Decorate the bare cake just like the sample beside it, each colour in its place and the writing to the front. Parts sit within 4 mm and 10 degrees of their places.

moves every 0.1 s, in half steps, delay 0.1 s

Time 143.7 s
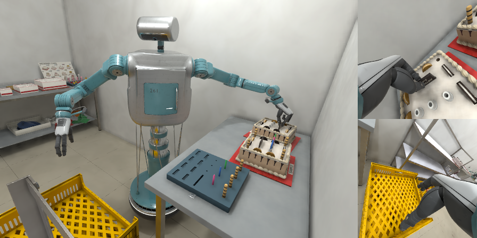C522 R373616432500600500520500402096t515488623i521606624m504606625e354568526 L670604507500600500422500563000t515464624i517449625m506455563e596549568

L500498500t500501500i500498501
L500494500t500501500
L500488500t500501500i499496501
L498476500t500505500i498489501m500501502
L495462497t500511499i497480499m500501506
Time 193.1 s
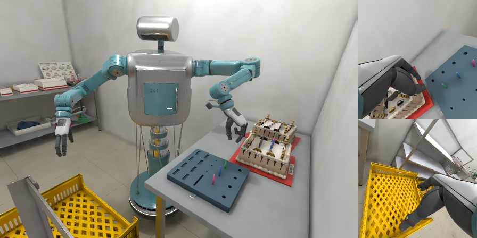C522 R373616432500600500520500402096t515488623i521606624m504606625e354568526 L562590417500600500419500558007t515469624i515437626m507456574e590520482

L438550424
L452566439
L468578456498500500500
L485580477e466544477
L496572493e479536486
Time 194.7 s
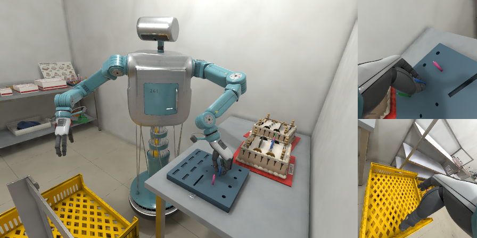C522 R373616432500600500520500402096t515488623i521606624m504606625e354568526 L551618403500600500418500557001t515465624i516442626m507456574e573537467

Lt500495500i501506500
Lt500495500i501506499
Lt500497499
Lt501493497i501508496m500501497
L500498500t501490496i501509496m500500497
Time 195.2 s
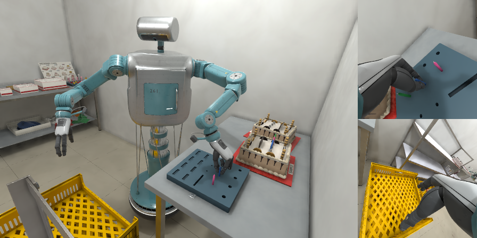C522 R373616432500600500520500402096t515488623i521606624m504606625e354568526 L551618403500600500418500557000t515463625i517445626m507456574e573537467

L500484500m500500497
L500466500t501489497i502510497m500500497
L502446502t501490497m500500497
L506428507m500500497e521454512
L518412518500502500500e536442525
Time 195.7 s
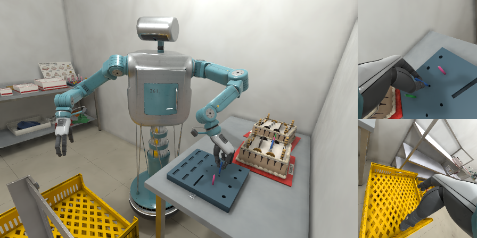C522 R373616432500600500520500402096t515488623i521606624m504606625e354568526 L551607403500600500418500557000t515462624i517445626m507456569e576530469

L529404530i501511496m500500497e547440537
L545410545500502500500e556448551
L556422557e564454566
L564436568502502500500m500500497
L570450575502502500500
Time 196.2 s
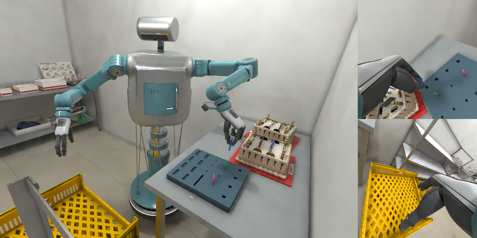C522 R373616432500600500520500402096t515488623i521606624m504606625e354568526 L564585416500600500419500559000t515462624i516445626m507456565e591517484

L574462576502504500500
L579470579m500499498
L579478581502502500500
L578484581500502500500
L579490581500504500500
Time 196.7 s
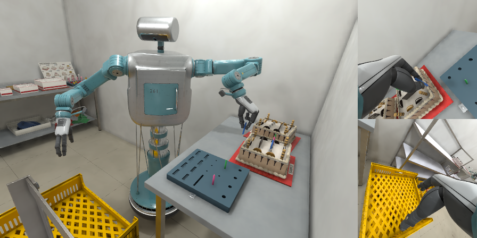C522 R373616432500600500520500402096t515488623i521606624m504606625e354568526 L584577437500600500421500561000t515462624i516445626m507455562e606519513

L580494583
L580498583502502500500
L580500583502504500500
L580502583500504500500
L580504583e473550608
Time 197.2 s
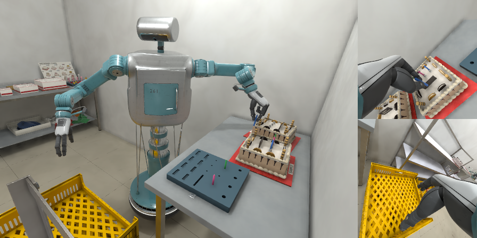C522 R373616432500600500520500402096t515488623i521606624m504606625e354568526 L605576459500600500423500564000t515462624i516445626m507455562e607531546

L580506583502502500500e467552600
L579508581502504500500e461550591
L580510583
L580510583500502500500
L580512583500502500500
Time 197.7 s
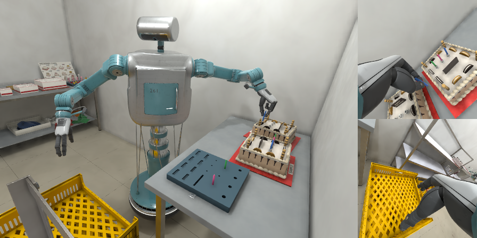C522 R373616432500600500520500402096t515488623i521606624m504606625e354568526 L629579484499600500425500566000t515462624i516445626m507455562e597542569

L580512583502504498500e463522547
L580512583e469520536
L579514581500502500500e475516526
L578516581500502500500
L578518581
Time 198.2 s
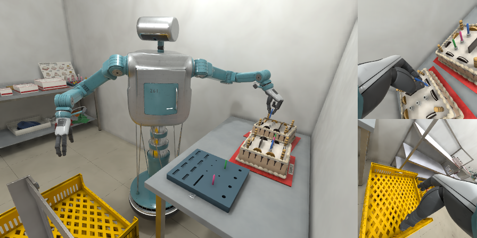C522 R373616432500600500520500402096t515488623i521606624m504606625e354568526 L648582503500600500427500568000t515462624i516445626m507455562e589546578

L575524578502502498500
L571528572e500508498
L561530560e503510493
L548534549500502500500e504510491
L530534532
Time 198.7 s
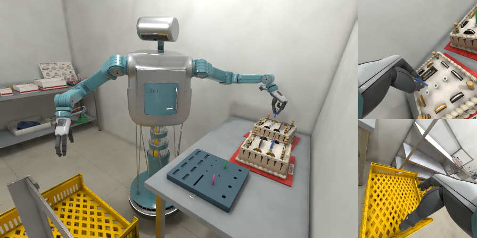C522 R373616432500600500520500402096t515488623i521606624m504606625e354568526 L665590521500600500428500569000t515462624i516445626m507455562e589548578

L516534517
L508522507
L502510502
hold
hold
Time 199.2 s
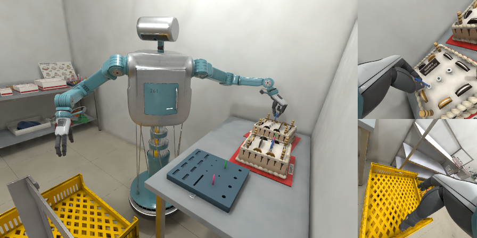C522 R373616432500600500520500402096t515488623i521606624m504606625e354568526 L667595523500600500428500569000t515462624i516445626m507455562e589549577

hold
L500504500
L500508500
L498510500
L498512500
L500512502
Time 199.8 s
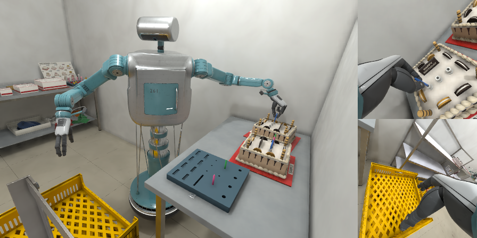C522 R373616432500600500520500402096t515488623i521606624m504606625e354568526 L667597523500600500428500569000t515462624i516445626m507455562e589550578

L500512502
L498512502
L498512500
L498510500
hold
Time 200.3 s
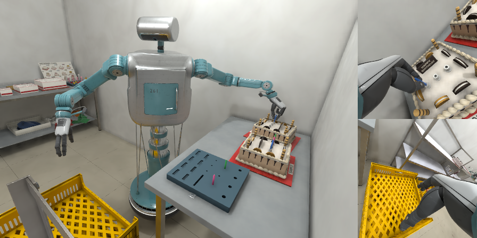C522 R373616432500600500520500402096t515488623i521606624m504606625e354568526 L666600524500600500428500569000t515462624i516445626m507455562e589550578

L500504502
hold
hold
Lt501492498i502509497
L500502500500498500500t500497499i500504499
L500500500t500501500i500499500
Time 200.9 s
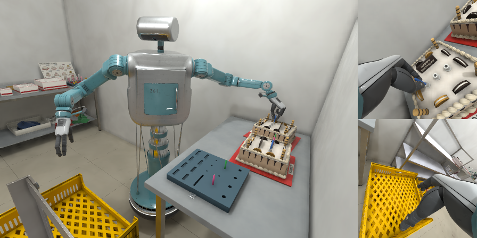C522 R373616432500600500520500402096t515488623i521606624m504606625e354568526 L667600524500600500427500569000t515463625i516445626m507455562e588550578

hold
L500496500t500501500i500498500
L500490500t500502500i499498500
L500474500t500504500i499495500m500500501
L498458498t500506500i499493500m500500502
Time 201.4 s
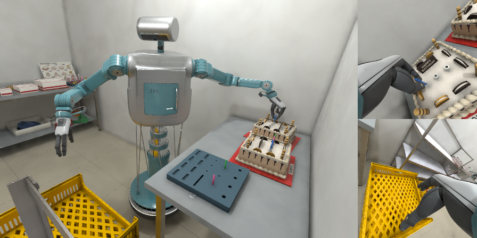C522 R373616432500600500520500402096t515488623i521606624m504606625e354568526 L666596524500600500427500568003t515466625i516441626m507455563e588549578

L489444488t500504500i499495500m500501507e501490504
L478440474m500503506
L457452452m499501507
L438470432500498500500i500500499m499499504
L427484422m500499504e502494500
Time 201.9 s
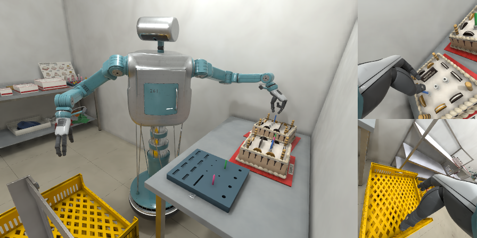C522 R373616432500600500520500402096t515488623i521606624m504606625e354568526 L656584512501600500426500568007t515469625i515437626m506456571e588546580

L424490418500498502500m500500502e507500492
L424492418m500500502e511500487
L424494418498498500500m500500502e516494482
L425496420498498500500e523492472
L424498418500498502500e529488467
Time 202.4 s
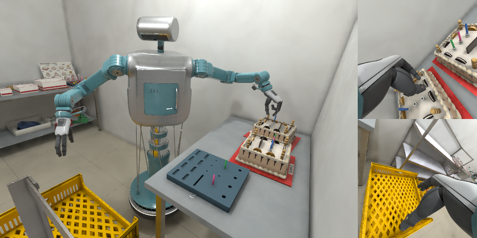C522 R373616432500600500520500402096t515488623i521606624m504606625e354568526 L636583491501600500425500567008t515469625i515437625m506456574e592545576

L424500418500496502500e535486455
L424500418
L425498420498498500500
L425500420500498500500
L426502418500496500500
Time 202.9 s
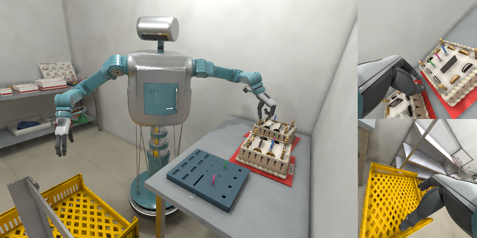C522 R373616432500600500520500402096t515488623i521606624m504606625e354568526 L618583471501600500424500565008t515469625i515437625m506456574e602538561

L426502418
L425502420498496502500
L425502420
L424502418500496500500
L424504418e498450373
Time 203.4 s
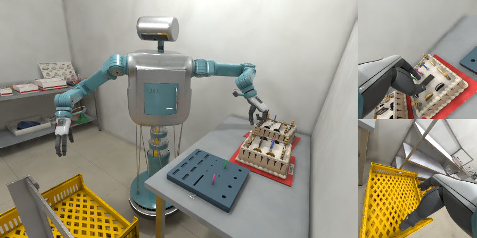C522 R373616432500600500520500402096t515488623i521606624m504606625e354568526 L598583450500600500422500562008t515469625i515437625m506456574e609526532

L424506418498498500500e486454374
L425506420498498500500e473462379
L425506420500496500500e463470379
L424508418
L424510418498498502500
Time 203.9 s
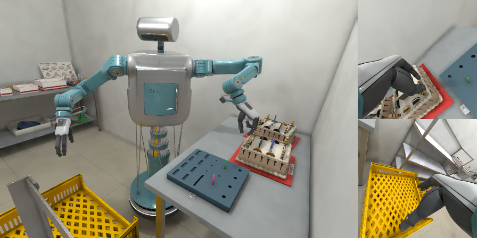C522 R373616432500600500520500402096t515488623i521606624m504606625e354568526 L578585428501600501420500560008t515469625i515437625m506456574e601516499

L425514420498498502500
L425516420500498500500
L425518420500498500500e427504414
L427522422
L430528423498498500500
